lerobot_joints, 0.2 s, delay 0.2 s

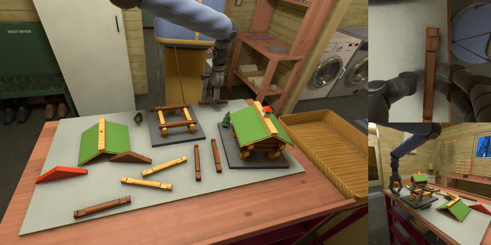R joints 91 -1 -113 120 -70 -10 20, 440 154 50, 0 0 -100, -99 -15 0, 13, tips 0 -18 176, 15 18 179, -15 18 178. Torso joints 817. Base. Camera 1296 -7 617, -76 1 -65, -2 100 5
{"j1.pos": 91.3, "j2.pos": -0.8, "j3.pos": -112.5, "j4.pos": 120.2, "j5.pos": -69.7, "j6.pos": -10.0, "j7.pos": 20.4, "grip.pos": 9, "thumb_x.pos": 0.0, "thumb_y.pos": -17.8, "thumb_z.pos": 176.4, "index_x.pos": 15.2, "index_y.pos": 17.5, "index_z.pos": 178.7, "middle_x.pos": -15.2, "middle_y.pos": 18.0, "middle_z.pos": 178.0, "t1.pos": 817.2, "forward.pos": 0.0, "left.pos": 0.0, "turn_left.pos": 0.0}

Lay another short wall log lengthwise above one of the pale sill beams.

{"j1.pos": 95.8, "j2.pos": 4.3, "j3.pos": -109.7, "j4.pos": 123.5, "j5.pos": -70.7, "j6.pos": -5.7, "j7.pos": 24.5, "grip.pos": 0, "thumb_x.pos": 0.0, "thumb_y.pos": -6.8, "thumb_z.pos": 172.4, "index_x.pos": 15.2, "index_y.pos": 7.7, "index_z.pos": 175.6, "middle_x.pos": -15.2, "middle_y.pos": 9.9, "middle_z.pos": 175.3, "t1.pos": 817.7, "forward.pos": 0.0, "left.pos": 0.0, "turn_left.pos": 0.0}
